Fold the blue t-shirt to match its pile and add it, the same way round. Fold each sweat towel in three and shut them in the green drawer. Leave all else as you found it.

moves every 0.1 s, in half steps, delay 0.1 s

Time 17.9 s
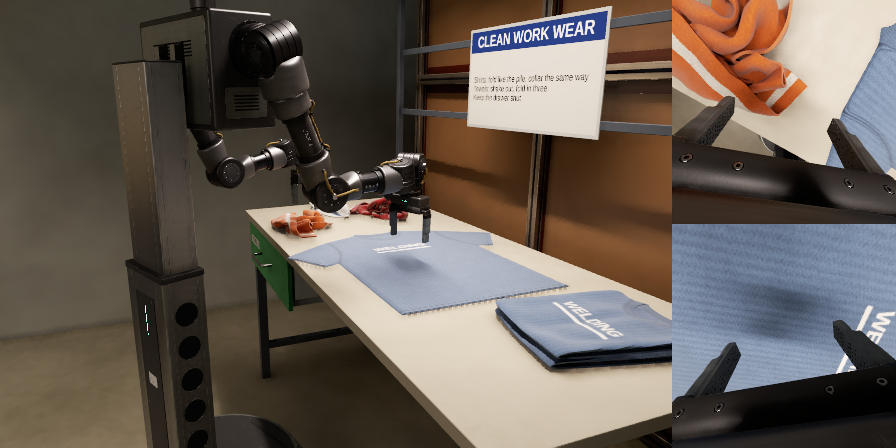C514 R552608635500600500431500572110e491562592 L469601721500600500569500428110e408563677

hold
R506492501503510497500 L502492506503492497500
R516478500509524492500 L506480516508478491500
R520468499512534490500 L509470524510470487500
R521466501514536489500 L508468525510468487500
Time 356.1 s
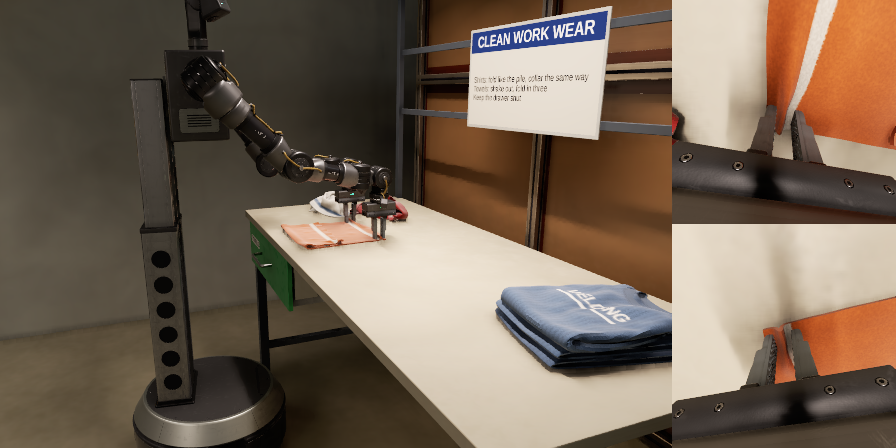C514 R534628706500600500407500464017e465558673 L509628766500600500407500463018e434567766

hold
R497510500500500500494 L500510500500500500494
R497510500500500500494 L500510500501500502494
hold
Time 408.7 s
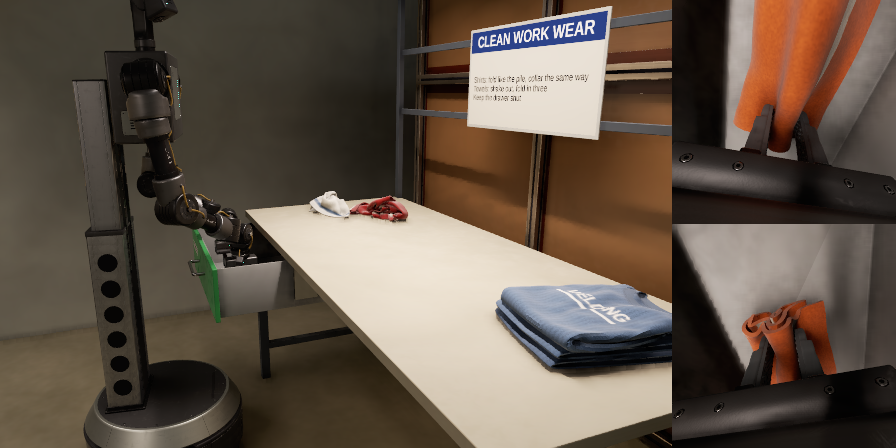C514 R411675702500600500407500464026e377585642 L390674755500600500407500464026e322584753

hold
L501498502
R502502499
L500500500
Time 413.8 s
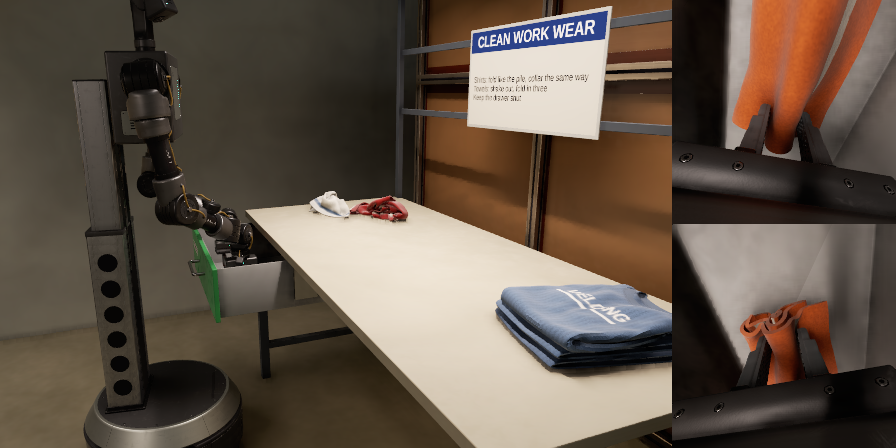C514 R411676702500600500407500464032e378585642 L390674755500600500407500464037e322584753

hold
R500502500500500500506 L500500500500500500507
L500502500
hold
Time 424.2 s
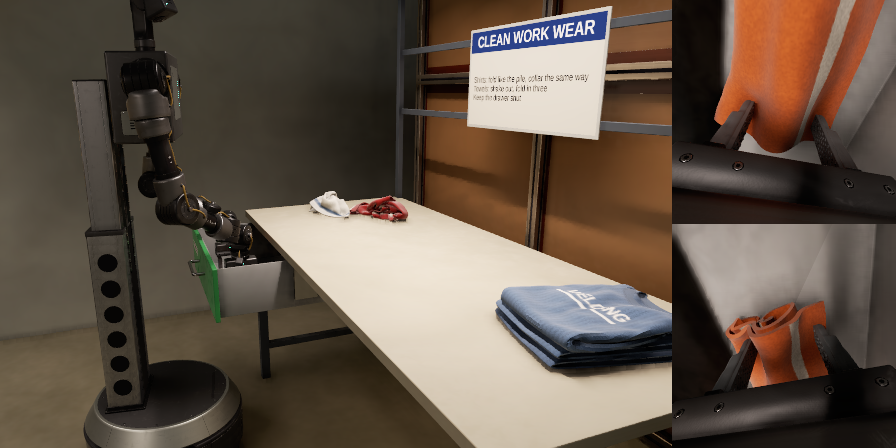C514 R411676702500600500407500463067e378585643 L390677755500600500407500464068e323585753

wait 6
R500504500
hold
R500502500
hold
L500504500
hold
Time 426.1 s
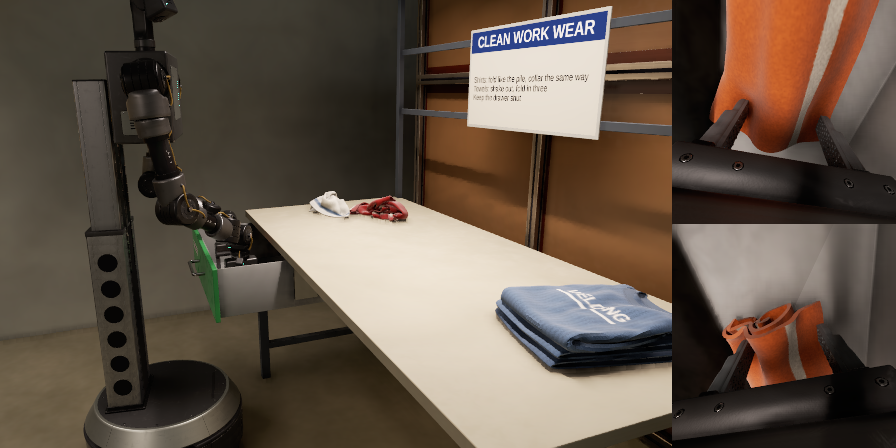C514 R411676702500600500407501463080e378585642 L390677755500600500407500464080e323585753

hold
R500502500 L500502500
hold
hold
R502486499498500501500 L500486500
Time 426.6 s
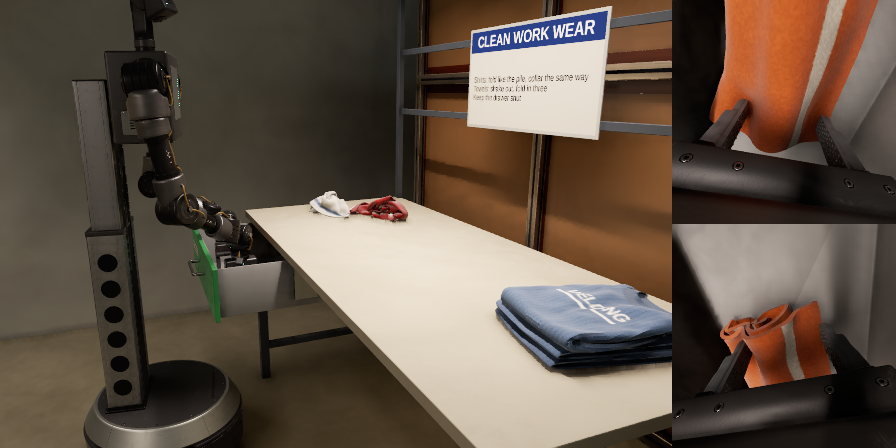C514 R411677702501600500407501463080e378585642 L390677755500600500407500464080e323585753

R503470497 L500470503500498500500
R504462499 L500460503
R503464497500502503500 L501460504
R508470485 L496468517
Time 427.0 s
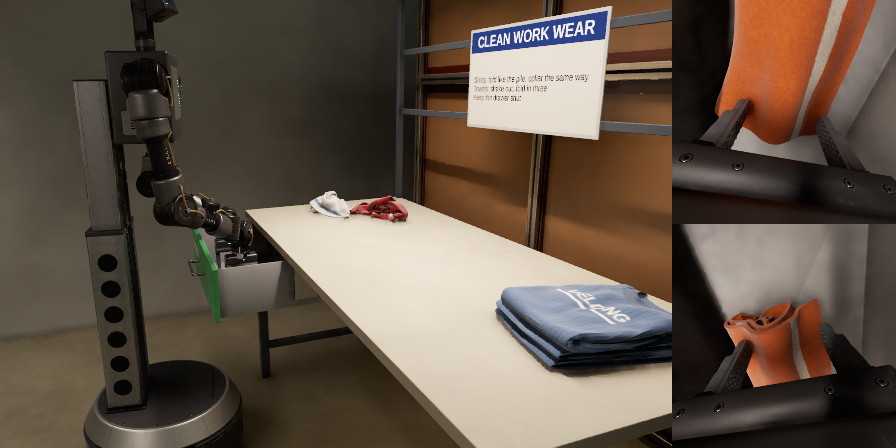C514 R412672702500600500407500463080e376585640 L390672756500600500407500463080e320584754

R515478472 L491478530498500501500
R519482463 L491482539
R519484466 L492484538
R513490479 L494490524
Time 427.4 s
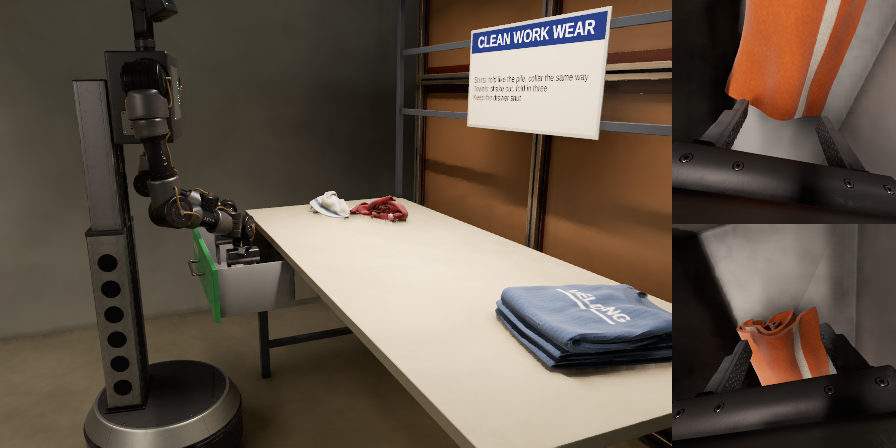C514 R414666697499600500407499464080e374586637 L389666761500600500407500463080e317584755

hold
hold
R500500500
R500500500499496498460 L500500500500502500460
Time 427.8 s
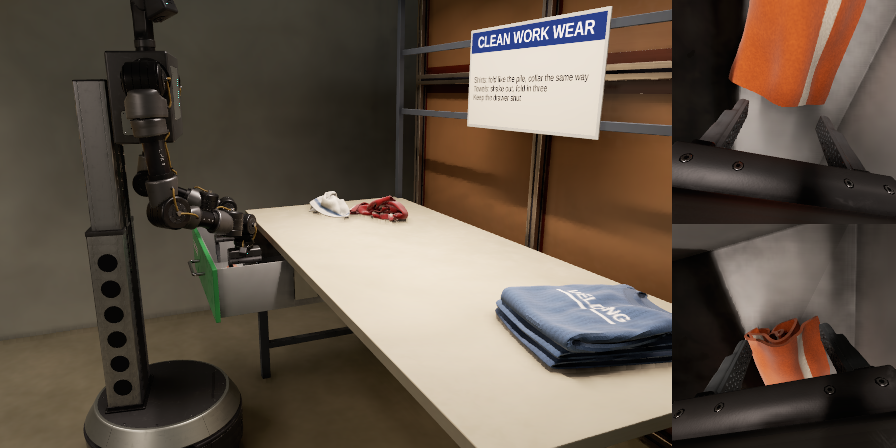C514 R416665694499600500407499464080e373586635 L388665764500600500407499463080e316584756

R496496501500484500460 L500496497500514500460
R494492505500472500460 L499492493500528500460
R494490505500466500500 L498490491500536500500
R494490505500464500473 L498490491499536498500
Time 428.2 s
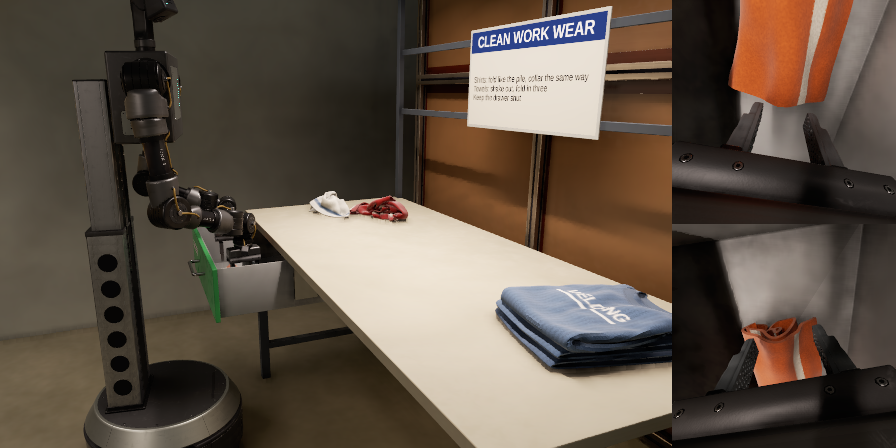C514 R415664695499600499413499452057e374586635 L388664763500600500403500476042e316584757

R495490504500464500500 L499490493499536498500
R494490505500464500500 L500490490500536500500
R494490505500464500500 L501490489500536500500
R494490505502464499500 L501490492500536500500
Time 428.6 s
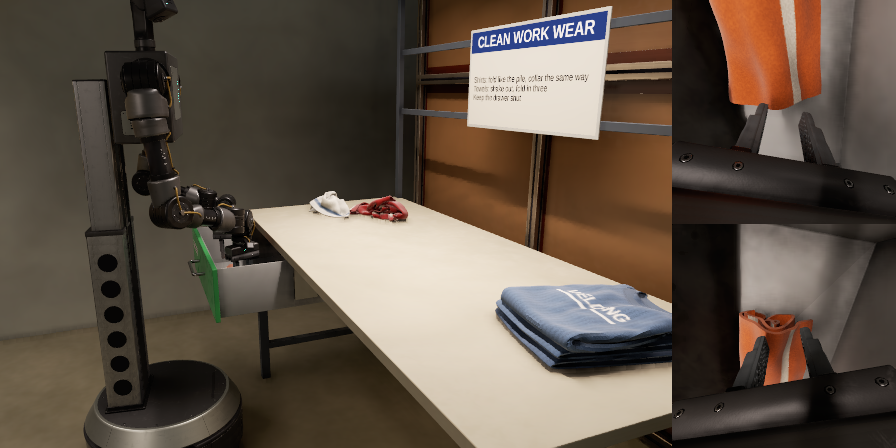C514 R414662695500600499426499433038e376585634 L388662761500600500400500499038e314583761

R494490505502464499500 L500490490500536500500
R494490505500466500500 L500490490500536500500
R494490505500466500500 L501490492500536500500
R492490506500464500500 L498492491499534498500
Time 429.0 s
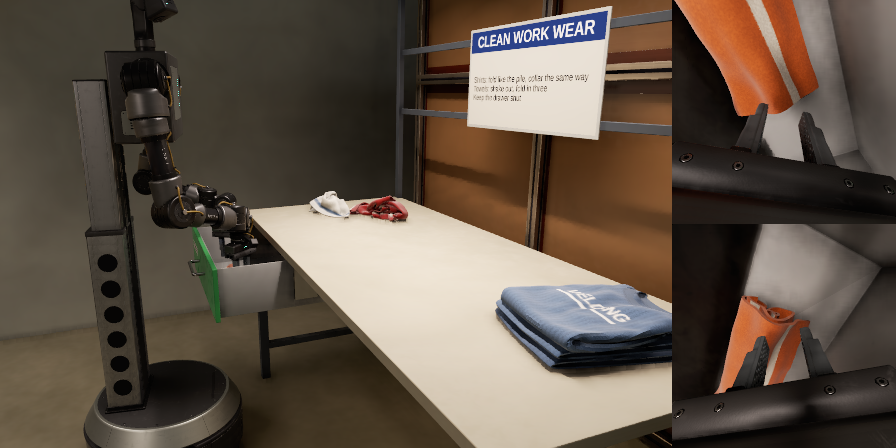C514 R413660696501600500446500416038e377585634 L388660760500600500403500525038e314583765

R491500505500464500500 L495500491499532498500
R490508503500464500500 L492508491500532500500
R490514500500464500500 L492512491500532500500e501500507
R488514502500464503500 L491514489500532500500
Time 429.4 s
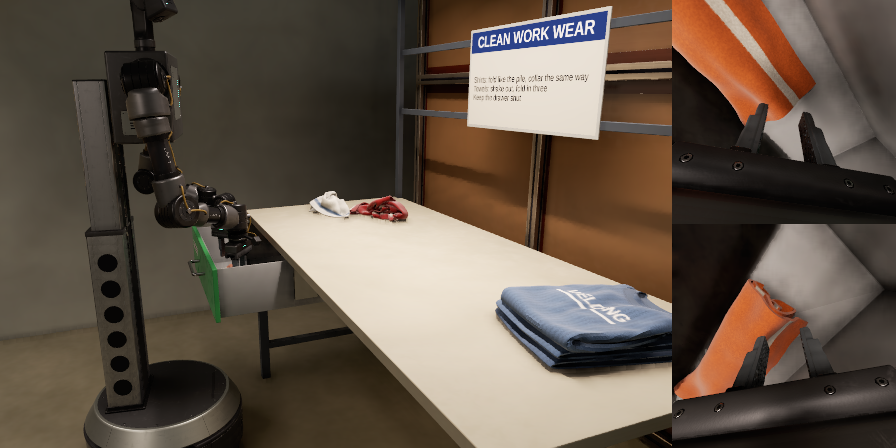C514 R410660698501600500473500404038e380585633 L387660757501600500414500551038e313583768

R490514503501464502500 L488514489498532501500
R487514503500464500500 L491514492500532500500
R488514502500464500500 L492514491500530500500
R488514502500464500500 L491514489500530500500
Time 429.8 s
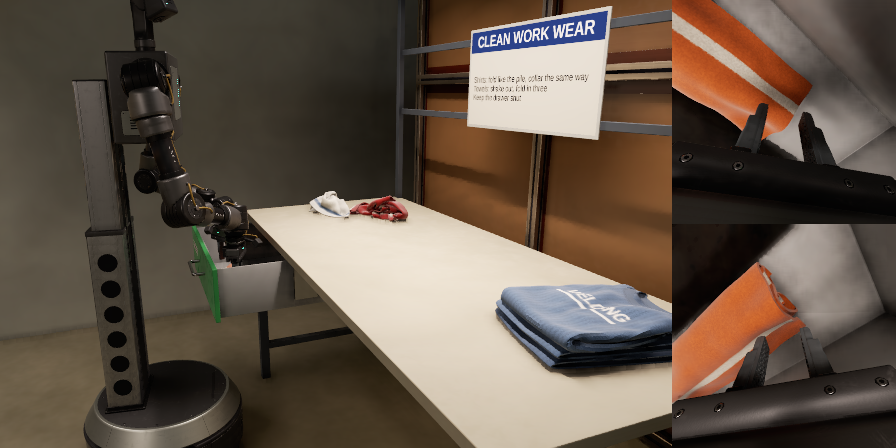C514 R408663698501600500499500400038e385584633 L385663755500600500428500569038e313583770

R490514500500466500500e516496500 L490514490500532500500
R488514502500466500500 L491514489500532500500
R488512505501464502500 L491514489500532500500
R490514503500466500500 L492516491498528501500
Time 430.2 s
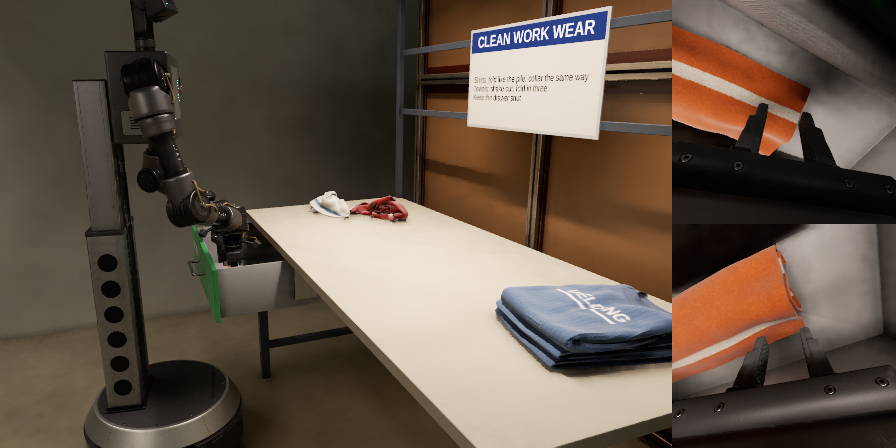C514 R406666698501600500521500402038e389583633 L383666753500600500443500582038e315583776

R488528502500478500500 L491528492498518501500
R490544500 L491542492
R490550500 L492550494e517504502
R493546501 L493546495e515504496
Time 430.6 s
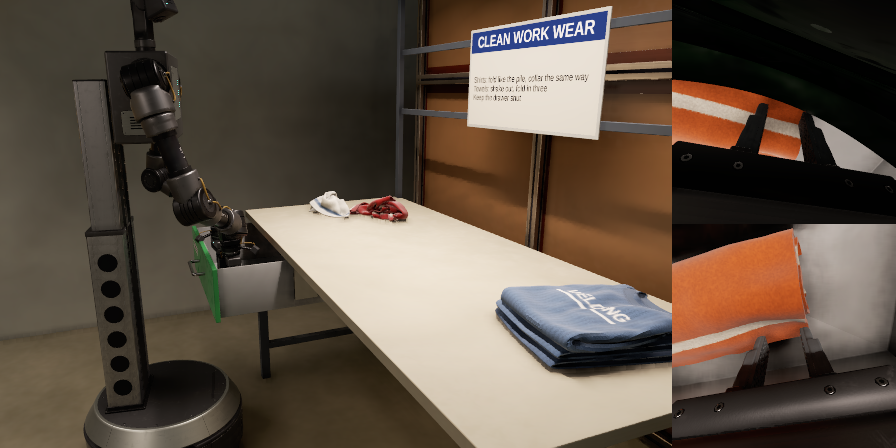C514 R404673699500600500537500407038e393582634 L382673751500600500455500589038e318583779

R494528499 L496528495e509502498
R497510500 L499510498e503500500
Le498498501
R500500500
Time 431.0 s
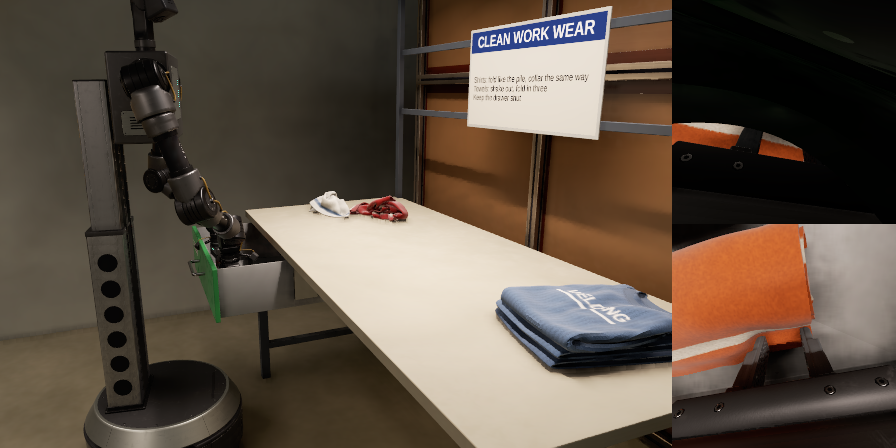C514 R403678699500600500537500407038e394581637 L381678751500600500455500589038e320583778

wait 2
R500502500 L500502500
R500506500 L500504500
R500506500 L500506500
R500506500 L500506500
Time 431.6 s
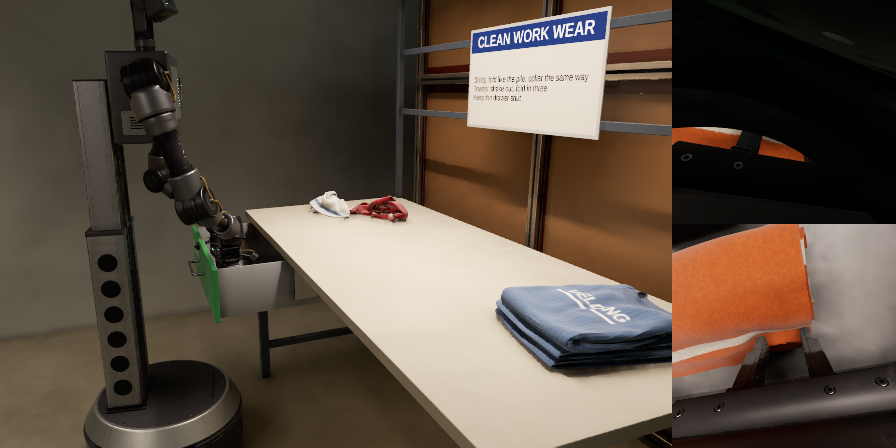C514 R403678699501600500537500407038e394581637 L381678751500600500455500589038e320583778

R500506500 L500506500
R500506500
hold
R500506500500500500493 L500506500500500500493
R498506501 L500506497
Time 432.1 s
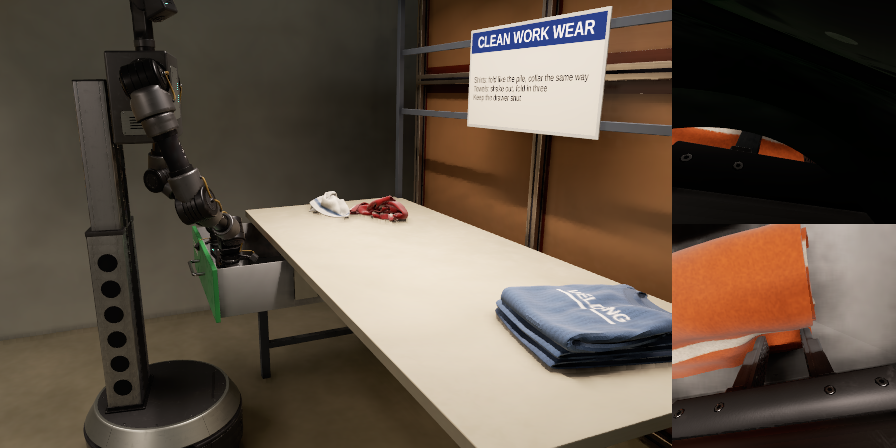C514 R403679699501600500537500407038e394581637 L381679751500600500455500589038e320583778

R498504504500500500490 L502506496500500500490
R498504507500500500490 L501506494500500500494
R496506508498500501490 L502504493500500500490
R496506508 L502506493
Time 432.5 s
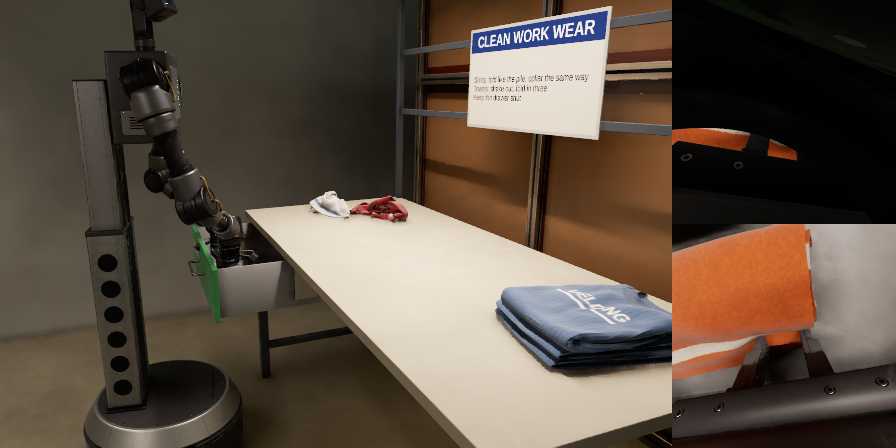C514 R403679700501600501537500407038e394581638 L381679750500600499455501589025e321583778

R497504505500500500490 L502506493501500502495
R497504505500500500490 L502506490
R498506504500500500491 L504506492500500500493
R498506507500500500491 L504504492500500500493
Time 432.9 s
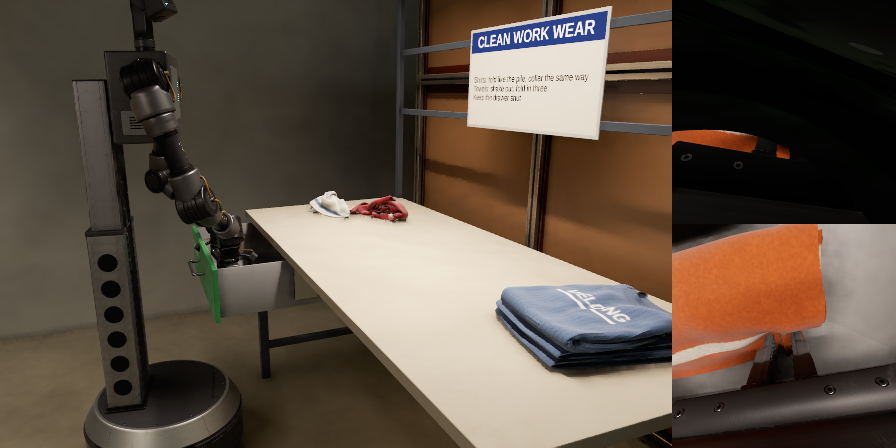C514 R402679701501600500537500407018e393581640 L382679748500600500455500589013e322584777

R498506507500502500495 L502504493
hold
R498504501 L500506497
L502506499497500500490
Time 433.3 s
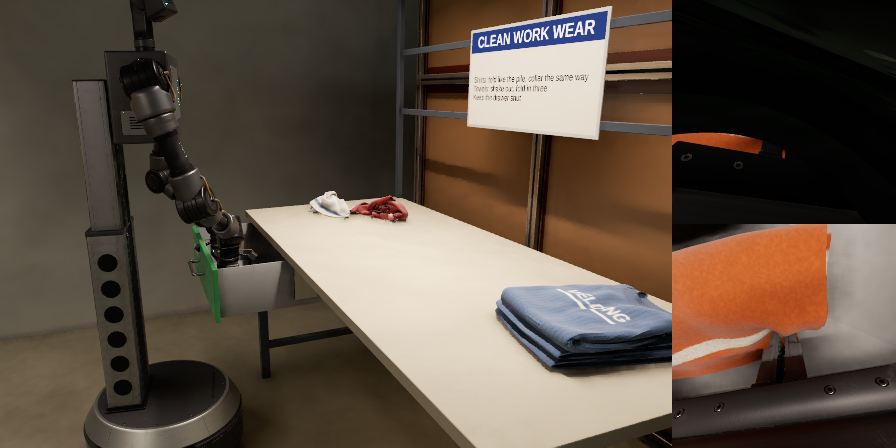C514 R401679703501600501537500407005e393581641 L382679747500600500455500589005e323584777

hold
R499504498500500500490 L500506500500500500500
hold
hold
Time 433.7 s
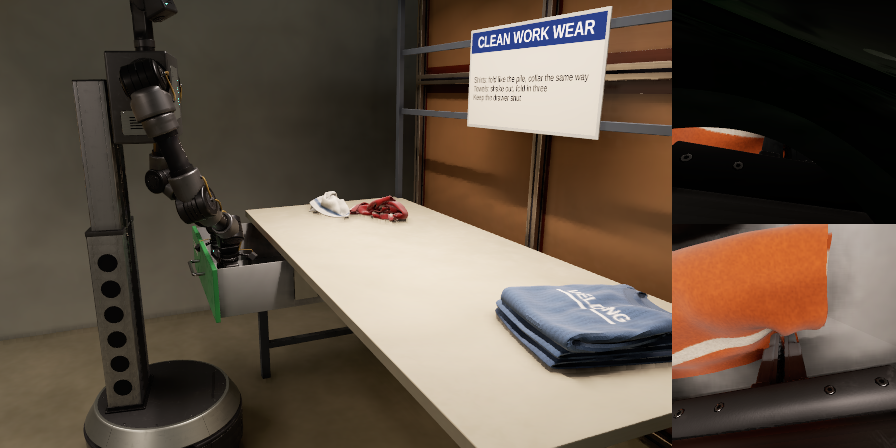C514 R401679703501600501536500407004e393581641 L382679747500600500455500589004e322584777

L500504500
R502496499e500490503 L500496500e502490499
R502478499e500474503 L500480500e502474499
R500460500e501460502 L502460499e500460500
R499448498e500456497 L502448499e498456501
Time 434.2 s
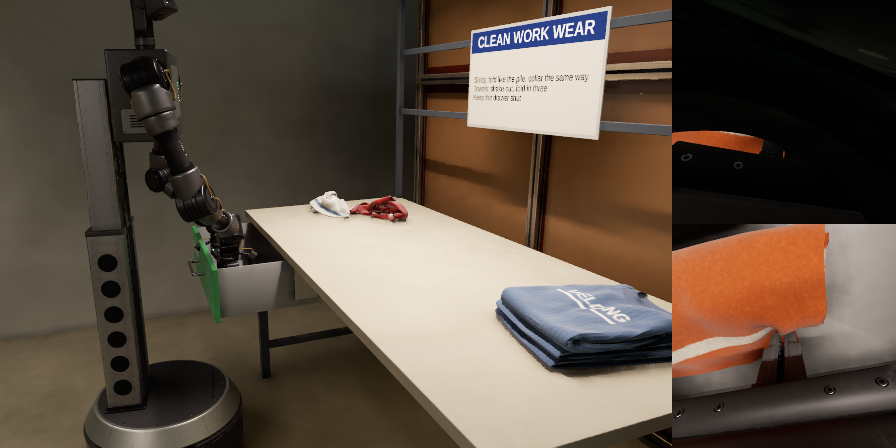C514 R401677703501600501537500407004e393579641 L382677747500600500455500589004e322582777

R499448498e499456496 L499448498e497454503
R500454500e500456500 L498454501e498456501
R500468500e501456507 L498468501e504458499
R500484500e499470508 L500486500e507472496
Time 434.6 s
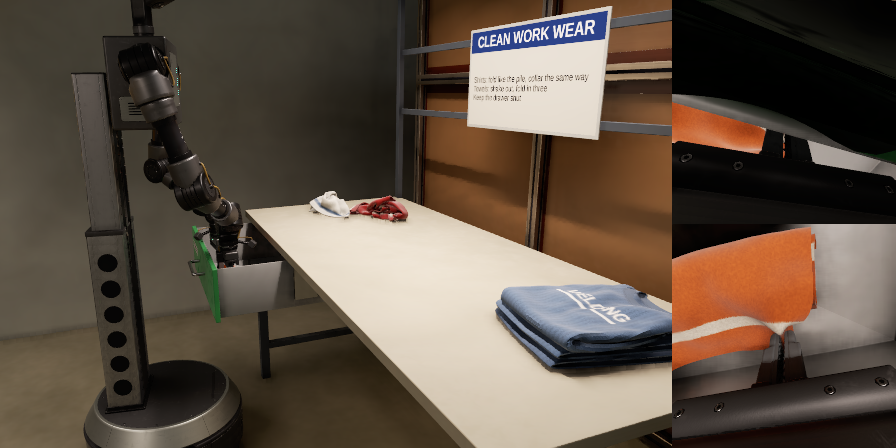C514 R401666703501600501537500407004e393570640 L382666747500600500455500589004e322572777

Re499490506 Le504490499
L500500500
R502500499
hold
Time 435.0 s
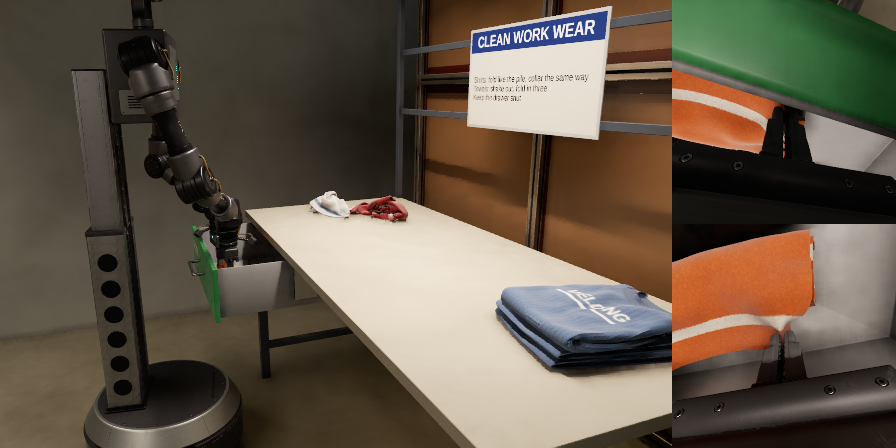C514 R401664703501600500537500407004e393566641 L382665747500600500455500589004e323569777

hold
Re486504499
Re468510496
R498500501e454514494
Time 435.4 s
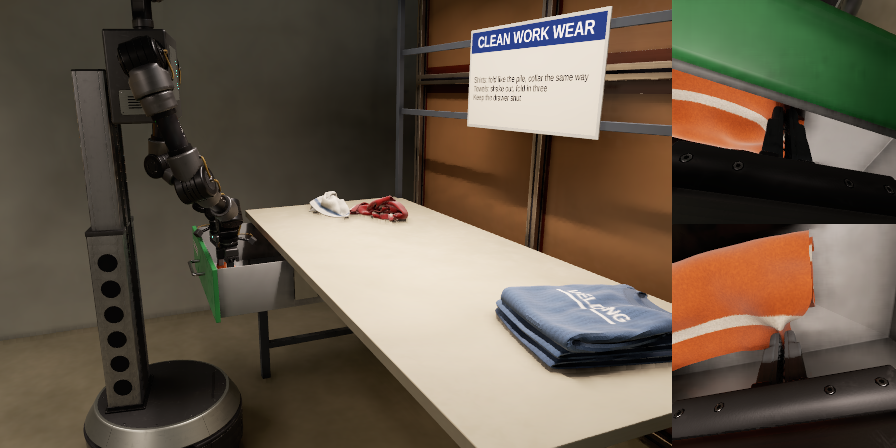C514 R402664703501600500537500407004e392567641 L382664747500600500455500589004e323569777

Re449514495
Re451512497
Re453510500
R504478499e461508491 L505478503
